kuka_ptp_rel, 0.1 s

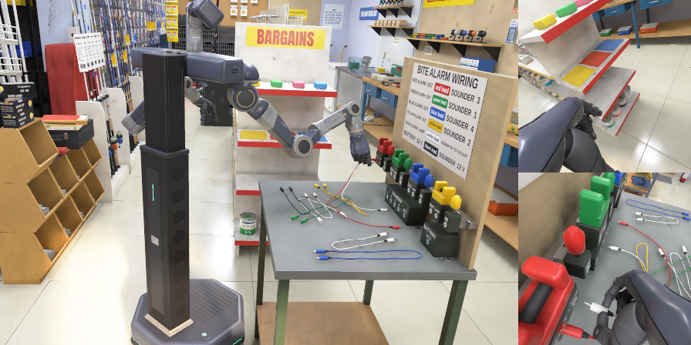R joints 35 53 -22 61 -10 -106 126, 549 -512 120, 45 -10 -89, -73 -61 -30, 0, tips 19 36 106, 19 57 108, 6 45 62, -10 44 55, -22 42 50. L joints 100 46 -77 131 55 -86 30, 375 288 181, 4 -26 -97, -98 -17 0, 72, tips 15 12 123, 15 -106 124, 6 -44 74, -10 -40 66, -21 -39 59. Torso joints 627. Base. Camera -1055 -1277 661, 72 61 -33, 66 -75 5

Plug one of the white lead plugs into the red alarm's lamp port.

R: PTP_REL {A1 0.31, A2 0.00, A3 -0.10, A4 -0.04, A5 0.30, A6 0.74, A7 -1.35}
R: GRIP(0.0)
